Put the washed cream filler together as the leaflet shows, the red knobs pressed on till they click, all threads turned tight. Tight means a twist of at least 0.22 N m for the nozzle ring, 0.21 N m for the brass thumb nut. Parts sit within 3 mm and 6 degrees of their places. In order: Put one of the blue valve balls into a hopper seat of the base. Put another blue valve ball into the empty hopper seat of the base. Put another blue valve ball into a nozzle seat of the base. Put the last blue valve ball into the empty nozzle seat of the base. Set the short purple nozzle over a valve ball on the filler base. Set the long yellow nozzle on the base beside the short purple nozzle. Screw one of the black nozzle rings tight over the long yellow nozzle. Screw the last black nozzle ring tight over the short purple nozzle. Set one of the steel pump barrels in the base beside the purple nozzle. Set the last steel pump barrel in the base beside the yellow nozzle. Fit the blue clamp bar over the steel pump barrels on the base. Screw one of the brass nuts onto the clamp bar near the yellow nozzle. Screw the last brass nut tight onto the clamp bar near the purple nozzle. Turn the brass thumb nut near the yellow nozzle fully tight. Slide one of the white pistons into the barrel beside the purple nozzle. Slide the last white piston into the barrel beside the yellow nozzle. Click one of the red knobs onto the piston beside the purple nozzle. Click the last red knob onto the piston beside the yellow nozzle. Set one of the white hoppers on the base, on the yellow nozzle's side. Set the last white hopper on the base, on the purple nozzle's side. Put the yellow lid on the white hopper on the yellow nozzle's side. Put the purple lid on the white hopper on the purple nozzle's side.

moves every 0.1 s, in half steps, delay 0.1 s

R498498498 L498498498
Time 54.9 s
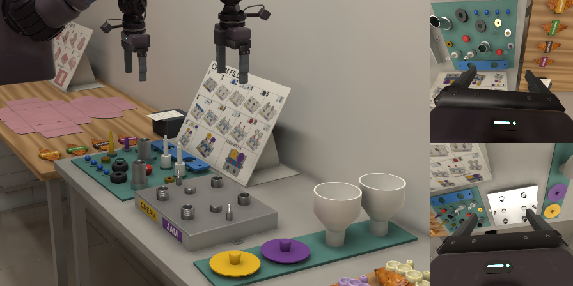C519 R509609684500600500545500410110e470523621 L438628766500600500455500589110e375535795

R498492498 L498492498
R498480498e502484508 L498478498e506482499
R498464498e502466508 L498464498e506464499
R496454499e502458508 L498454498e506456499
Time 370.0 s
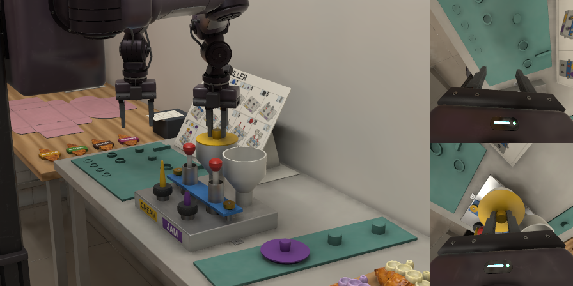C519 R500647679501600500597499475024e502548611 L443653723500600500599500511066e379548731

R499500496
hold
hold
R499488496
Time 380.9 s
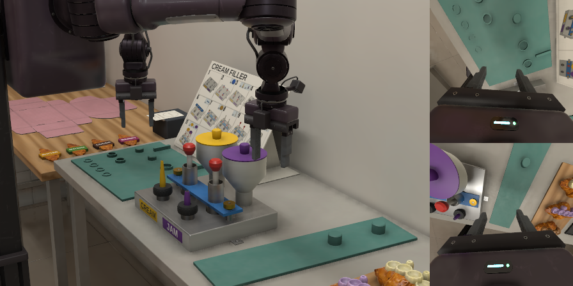C519 R529638610500600500577500436067e520541542 L444653722500600500599500511066e379548731

R500500498
hold
hold
hold
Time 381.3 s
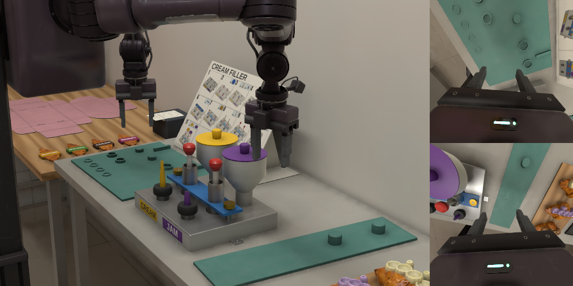C519 R529638610500600500577500436067e520541542 L443653722500600500599500511066e379548731

hold
R498498498
hold
hold
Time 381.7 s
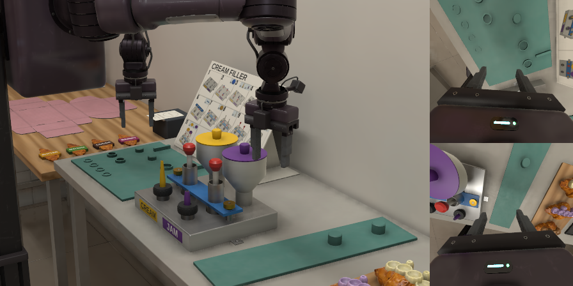C519 R529638610500600500577500436067e520541542 L444653722500600500599500511066e379548731

done
